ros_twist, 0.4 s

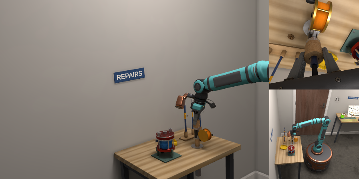R 570 139 156, 18 13 -98, -61 79 0, 38. Base. Camera -817 1088 722, 90 -37 -20, -40 -92 -8

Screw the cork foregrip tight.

twist: {linear: {x: 0.001, y: -0.006, z: -0.001}, angular: {x: 0.01, y: 0.01, z: -1.69}}
gripper: {position: 0.034}
cmd_vel: {linear: {x: 0.000, y: 0.000}, angular: {z: 0.000}}
